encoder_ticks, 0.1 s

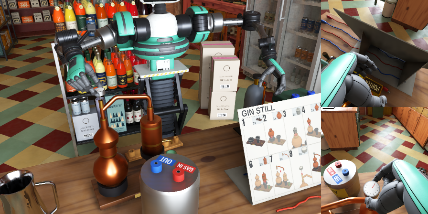R joints 58 69 -34 87 80 -66 44, 572 -393 448, 21 51 -83, 92 -38 0, 20, tips 15 22 124, 15 69 125, 6 45 63, -10 42 56, -22 41 51. L joints 107 85 -114 111 -106 45 -86, 505 338 316, 27 -62 -74, -70 -65 29, 60, tips 15 -9 124, 21 -84 126, 4 -84 126, -12 -84 122, -28 -86 109. Torso joints 432. Base. Camera 1425 -421 811, -85 24 -46, 29 96 -3
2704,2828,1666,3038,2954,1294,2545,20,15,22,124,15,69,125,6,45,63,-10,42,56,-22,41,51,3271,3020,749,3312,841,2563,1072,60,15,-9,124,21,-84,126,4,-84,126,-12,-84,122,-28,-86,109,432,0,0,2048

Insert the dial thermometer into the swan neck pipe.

2688,2832,1663,3043,2951,1306,2545,5,16,36,121,17,55,122,6,45,63,-11,41,57,-21,41,51,3271,3020,749,3312,841,2562,1071,60,15,-9,124,21,-84,126,4,-84,126,-12,-84,122,-28,-86,109,432,0,0,2048
